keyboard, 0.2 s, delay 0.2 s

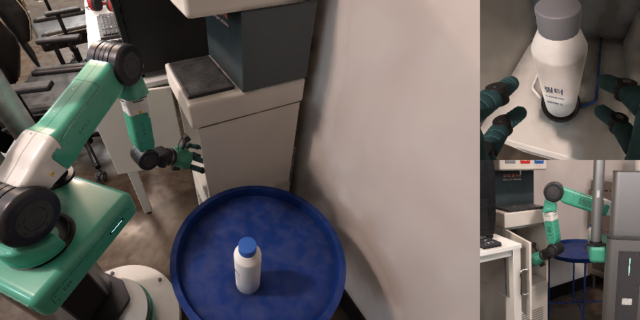R -150 729 789, 67 53 52, 61 0 -79, 79, tips 18 -49 147, 18 46 147, -18 46 147, -18 -46 147. Camera 850, -2 68 73, 100 2 0

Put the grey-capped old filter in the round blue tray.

> d11 f1 w8 x13 thumb 0 2 0
